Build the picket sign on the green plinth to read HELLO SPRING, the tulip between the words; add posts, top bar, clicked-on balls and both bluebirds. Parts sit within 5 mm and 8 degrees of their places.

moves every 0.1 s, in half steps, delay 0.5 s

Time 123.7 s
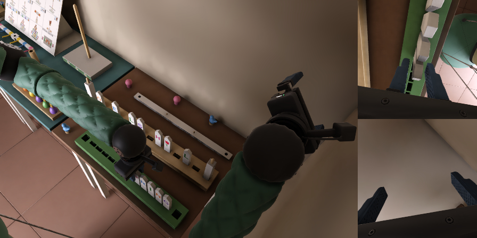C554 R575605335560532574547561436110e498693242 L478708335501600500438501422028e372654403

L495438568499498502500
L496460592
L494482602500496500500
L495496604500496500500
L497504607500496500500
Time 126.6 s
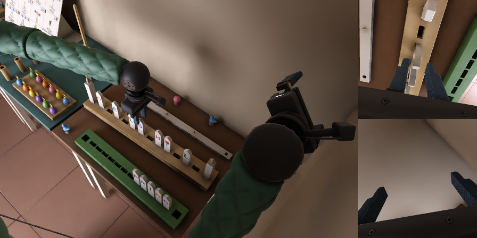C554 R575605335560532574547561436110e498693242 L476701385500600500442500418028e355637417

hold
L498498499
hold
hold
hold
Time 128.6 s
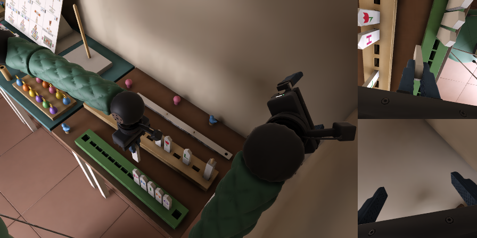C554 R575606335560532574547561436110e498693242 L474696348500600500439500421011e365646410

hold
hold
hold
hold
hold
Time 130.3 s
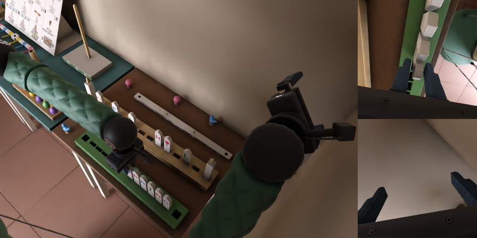C554 R575605335560532574547561436110e498693242 L471708340500600499438500422028e363652406

L526418522500498500500
L554434546
L573460564500496500500e550466520
L582486569500496500500
L581506571500496500500
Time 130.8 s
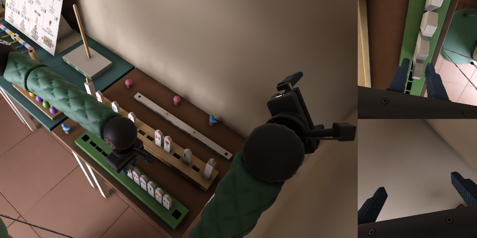C554 R575605335560532574547561436110e498693242 L471703341500600500438500422028e365650407

L579512570501496498500
L567514557503496499500
L550510545503496499500
L527504524
hold
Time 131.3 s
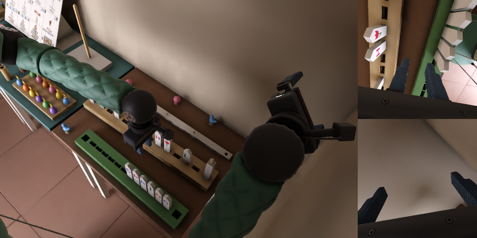C554 R575606335560532574547561436110e498693242 L488692355500600499440499420028e377643411

hold
hold
L498526499500500500500
L498554499
L496560499
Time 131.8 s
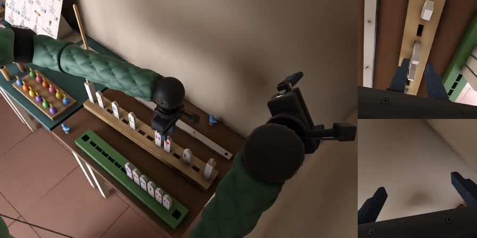C554 R575606335560532574547561436110e498693241 L502695367500600500442500418028e384642410

L498544499
L499526497
hold
L498496499
L496496499500500500472
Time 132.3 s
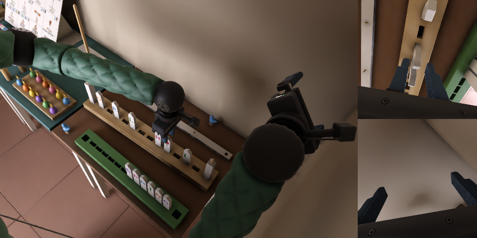C554 R575606335560532574547561436110e498693242 L502703367500600500442500418028e383645408

hold
L498496499
hold
hold
hold
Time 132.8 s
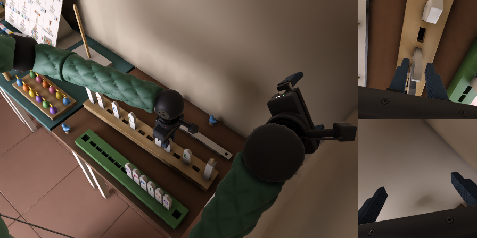C554 R575605335560532574547561436110e498693241 L502708367500600500442500418028e383647407

L498468499
L493438495
L474430476e496478518
L452440456500502500500
L428460458500504500500
L409482468
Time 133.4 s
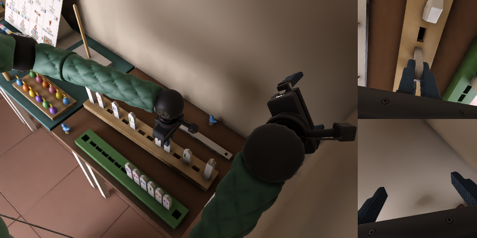C554 R575606335560532574547561436110e498693241 L502708367500600500442500418011e383646408

L398498481500502500500
L395504485499504502500
L407510468499504502500
L425516446500504500500
L446520441
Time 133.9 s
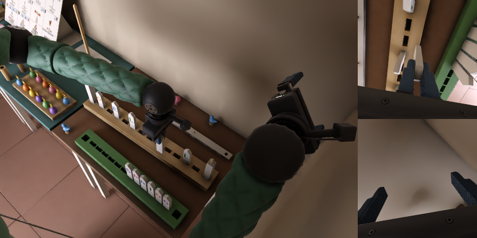C554 R575605335560532574547561436110e498693242 L491693359501600500441501419011e374643412

L470518453499502502500
L486512472
L495504490
hold
hold
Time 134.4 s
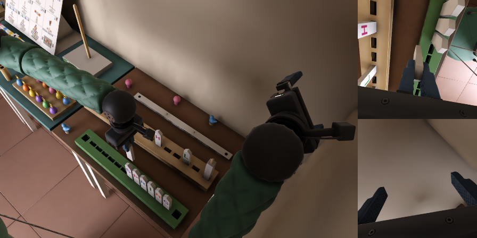C554 R575605335560532574547561436110e498693242 L467696350501600500438501421011e357646411

L498518499
L498538499
L498542499501500498500
L500534500501500498517
L498520499
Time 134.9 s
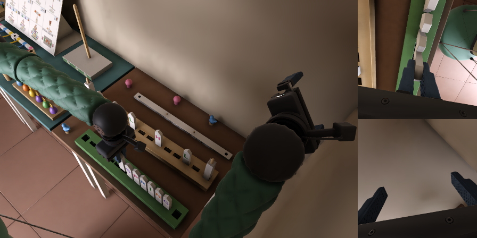C554 R575606335560532574547561436110e498693242 L464699345500600500438500421011e357647410

hold
hold
hold
hold
hold
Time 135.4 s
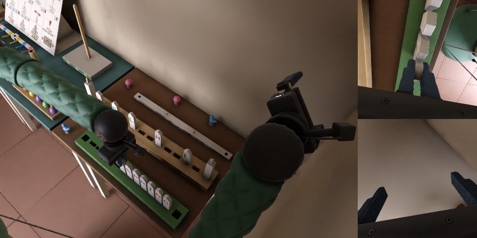C554 R575605335560532574547561436110e498693242 L464708345500600500438500422011e355650408

hold
hold
L499462497
L497428503
L482424534e486454533
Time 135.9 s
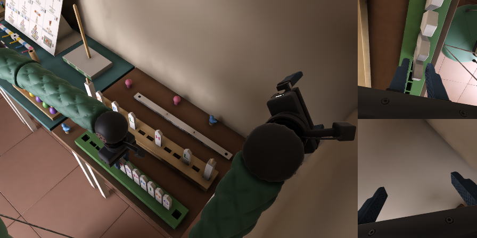C554 R575605335560532574547561436110e498693242 L464708345500600500438500422028e355650408

L467438569e455442539
L458458589500498500500
L453472598
L452484600500498500500
L454490601500496500500
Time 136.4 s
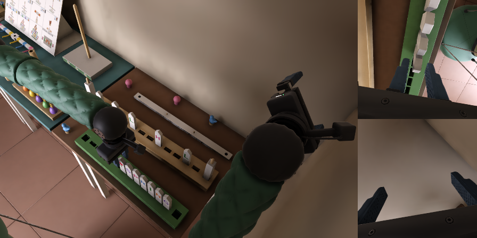C554 R575605335560532574547561436110e498693242 L464699347501600500438500422028e354645411

L455496599
L454500601
L456506597502498501500
L456508597500496500500
L455510599500496500500
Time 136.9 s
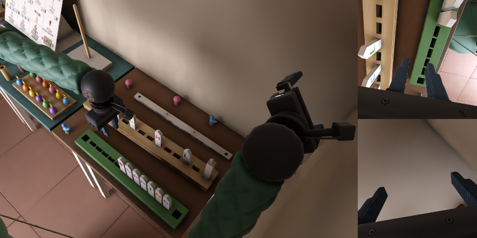C554 R575605335560532574547561436110e498693242 L454691369501600500439500421028e337633417

L457514593
L467514575502498501500e474476502
L475510559
L485504531
hold
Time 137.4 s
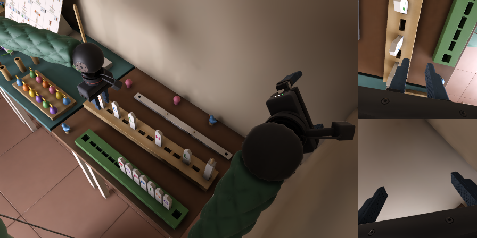C554 R575605336560532574547561436110e498693242 L440692400501600499442500419028e315620418

L501496498
hold
hold
hold
L501498496
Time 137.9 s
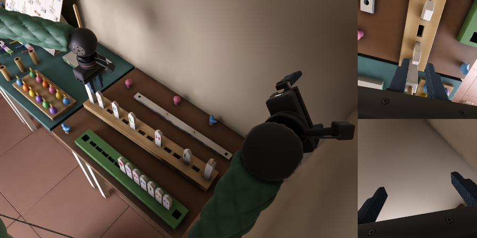C554 R575605336560532574547561436110e498693241 L433696416500600500442500418028e309616418

L504498495
hold
L501496496
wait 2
L501524498
L501552498
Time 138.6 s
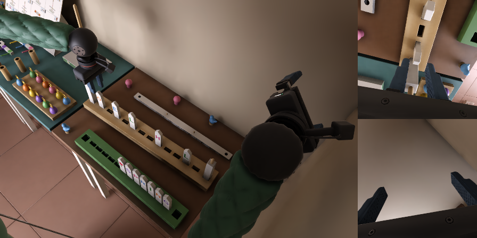C554 R575605336560532574547561436110e498693242 L433696415500600500442500418028e310616418

L501556496
L501546498
L499526497
hold
L501496498500500500500
L501496498500500500472
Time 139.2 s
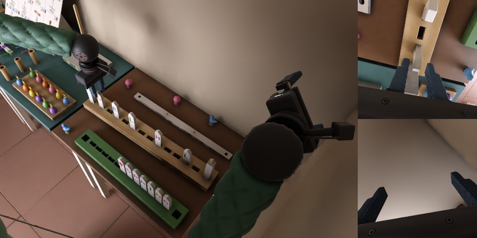C554 R575605336560532574547561436110e498693242 L434704415500600500442500418028e311620417

hold
hold
hold
hold
hold
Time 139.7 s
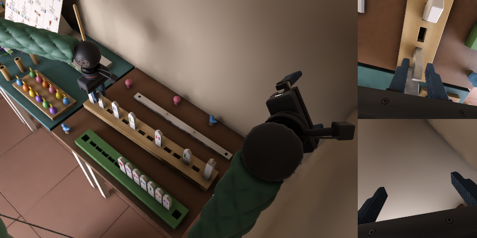C554 R575605335560532574547561436110e498693242 L434708416500600500442500418028e311621416

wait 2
L501468496
L499438491
L494428464
L491438433
L511462413500502500500
L536484404e551528507
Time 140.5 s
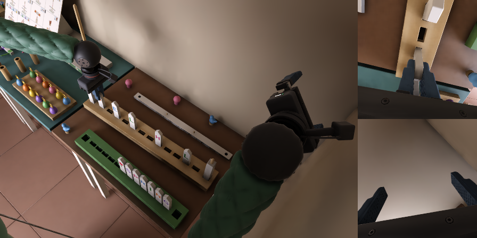C554 R575605336560532574547561436110e498693242 L434708415500600500442500418011e311621416

L558494402499504502500
L566496409
L570498410500502500500
L565500410501502498500
L562500407501504498500
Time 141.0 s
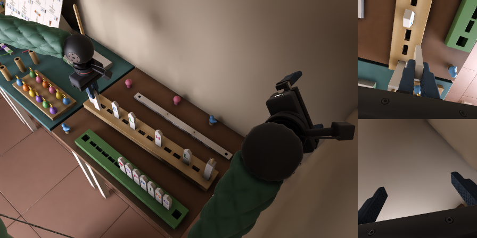C554 R574605335560532574547561436110e498693241 L433694404501600500442500418011e310618417

L557502403
L543506401500502500500e583542487
L525512399
L504518417498502499500
L486522436
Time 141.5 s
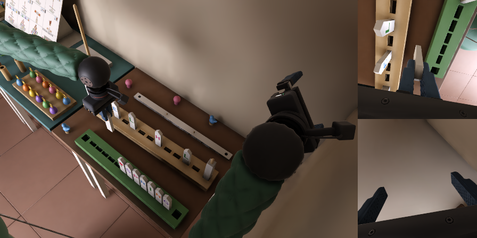C554 R575606336560532574547561436110e498693242 L451694379500600500440500420011e331631418

L486514468
hold
hold
hold
hold
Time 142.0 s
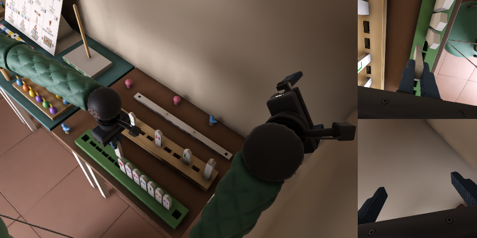C554 R575606335560532574547561436110e498693242 L460697354500600500438500421011e349642413

L499498497502500501500
L498502499
L498512499
L497524501
L498532499
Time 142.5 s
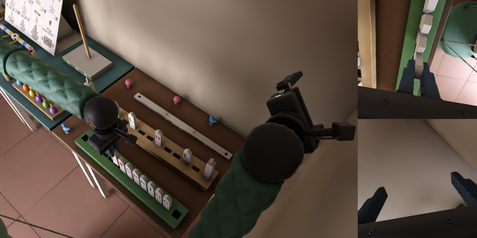C554 R575605335560532574547561436110e498693242 L458699350501600499438500421011e348644412

L498532499
L500526500
L500516500500502500517
L499506497
hold
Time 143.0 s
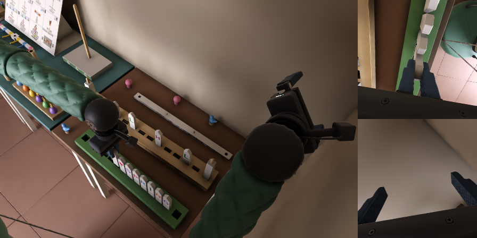C554 R575605335560532574547561436110e498693242 L458703351500600500438500421011e348646411

hold
hold
hold
hold
hold
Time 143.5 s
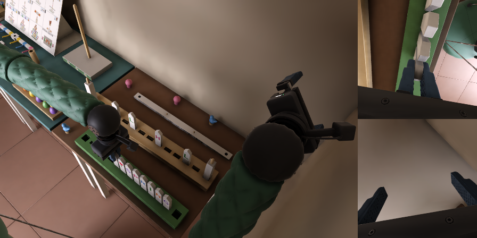C554 R575605335560532574547561436110e498693242 L458708351500600500437500422015e348647410

hold
hold
L498498499
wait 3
L499462497
L501428503500498500500
L508422526
L512438551500498500500
L517460572
L518480582500498500500
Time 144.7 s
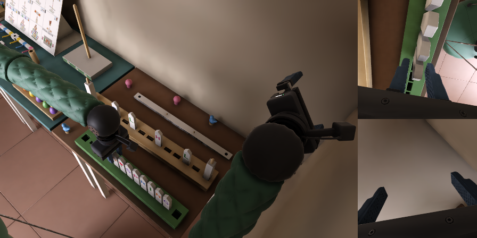C554 R575605335560532574547561436110e498693242 L458705351500600500437500422028e348646410

L520496589500496500500
L520504588500496500500
L519510585500496500500e498478512
L518512581503496499500
L515510567503496499500
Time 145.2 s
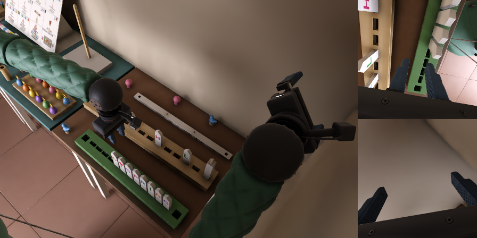C554 R575605335560532574547561436110e498693242 L462692365500600500439500421028e347638416

L511508548
L505502523
L502498507
hold
hold
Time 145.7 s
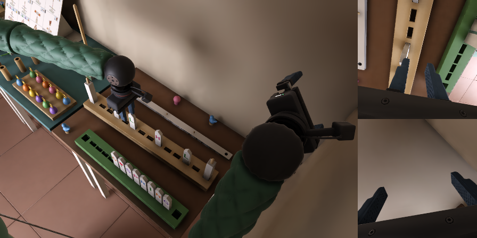C554 R575605335560532574547561436110e498693242 L467694386500600500442500419028e345633419

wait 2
L501526496
L501554496499500502500
L501560496
L500546500
L498526499
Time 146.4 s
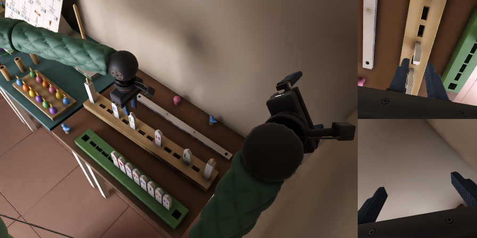C554 R575605335560532574547561436110e498693242 L468695391501600500442500418028e345632419

L499506497
L499498497
L499496497500500500472
hold
hold
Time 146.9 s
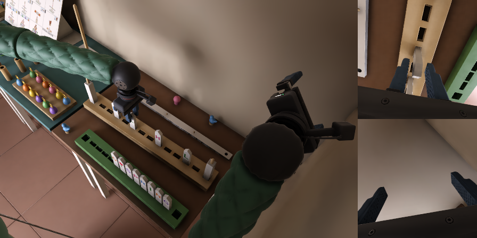C554 R575605336560532574547561436110e498693242 L468708391499600500442499418028e346637416

hold
hold
hold
L499468497
L496438494501500498500
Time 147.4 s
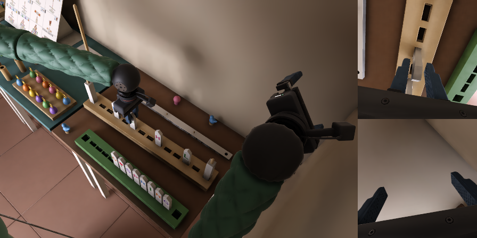C554 R575605335560532574547561436110e498693242 L468708391500600499442499418011e346637416

L480430467
L462438438500502500500e485484507
L460462414500504500500e491498501
L461484400500504500500
L460506397499504502500
L462516404499504502500
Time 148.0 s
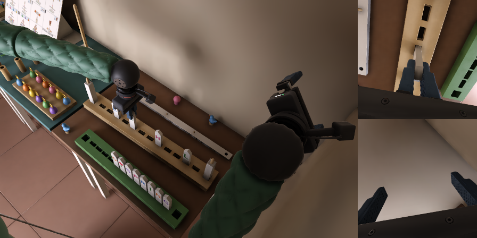C554 R575605336560532574547561436110e498693242 L467700390501600500442500418011e343634418

L465522418500504500500
L473522438500504500500
L484512467
L494504487
hold
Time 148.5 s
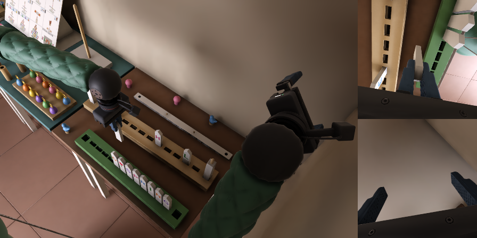C554 R575605335560532574547561436110e498693242 L456695366500600500440500420011e341638415

hold
L501518498
L501538498
L501542498
L499534497500500500517
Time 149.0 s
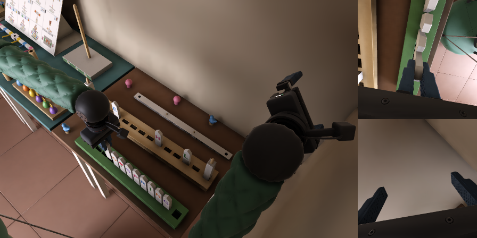C554 R575605335560532574547561436110e498693242 L452699356500600500438500422011e340641413

L498520499
L498506499
hold
hold
hold
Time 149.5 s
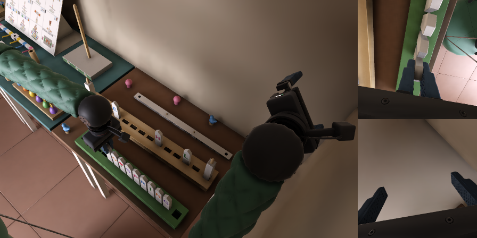C554 R575605335560532574547561436110e498693242 L452706356500600500438500422011e339644411

hold
hold
hold
hold
hold
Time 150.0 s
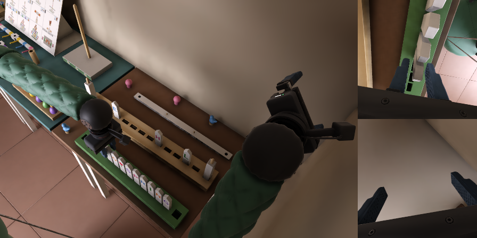C554 R575605335560532574547561436110e498693242 L452708356500600500438500422028e339644411

L499462497
L503428497
L531424496e542478519
L563438496
L585460498500498500500
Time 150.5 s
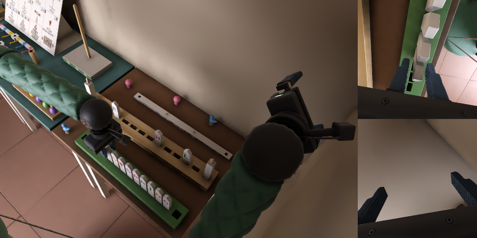C554 R575605335560532574547561436110e498693242 L452708356500600500438500422028e339644411

L594478497
L599488496500498500500
L599494496500496500500
L595498495
L597500496501498498500
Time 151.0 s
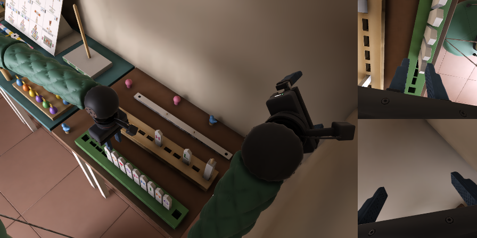C554 R575605335560532574547561436110e498693242 L461693356500600500438500422028e347641414

L596502498
L594506499501498498500
L594506499501496498500
L592508498
L577508499
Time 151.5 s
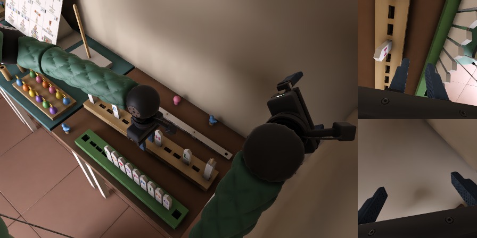C554 R575605335560532574547561436110e498693242 L491692355500600499440499420028e378644410

L553508499501498498500
L528504499
hold
hold
hold
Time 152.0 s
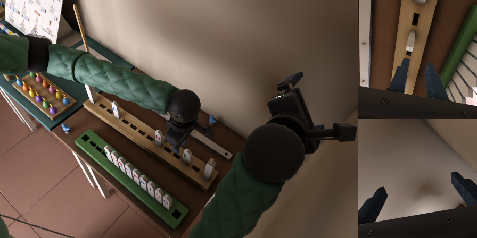C554 R575606335560532574547561436110e498693242 L516695355500600499442499419028e399645403

hold
hold
L497526501502500501500
L497552503
L496556501e501514490
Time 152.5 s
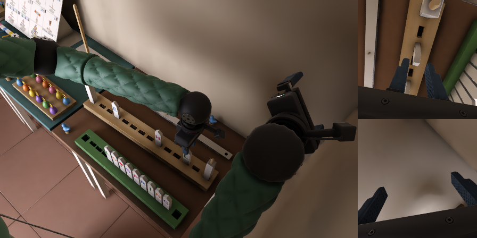C554 R575605335560532574547561436110e498693242 L520695355501600500442500418028e402645402

L496546501500500500500
L497524501
L496506499
hold
L496498499500500500472
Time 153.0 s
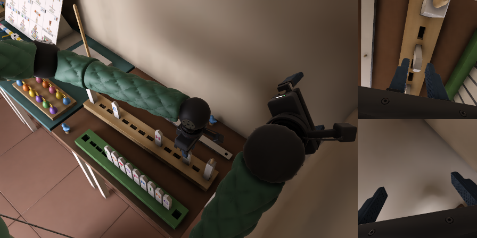C554 R575606335560532574547561436110e498693242 L520705355500600500442500418028e402647400

hold
hold
L498496499
hold
hold
